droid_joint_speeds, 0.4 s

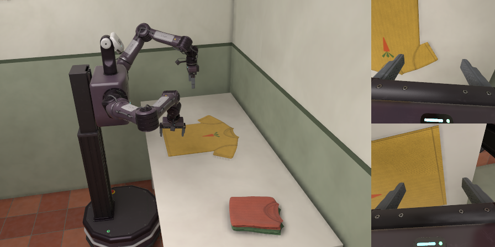R joints 108 61 -106 130 -67 17 76, 359 -135 105, -6 33 -94, -100 4 8, 110. L joints 142 25 -135 89 -75 46 141, 523 201 265, 0 0 -100, 0 100 0, 110. Torso joints 652. Base. Camera 243 -1749 1087, 10 86 -49, 99 -13 -2

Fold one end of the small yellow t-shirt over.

[0.42, -0.27, -0.45, 0.06, -0.09, -0.11, 0.00, 0.00, 0.00, 0.00, 0.00, 0.00, 0.00, 0.00, 0.00, 0.00, 0.000, 0.000, 0.000, 0.000]
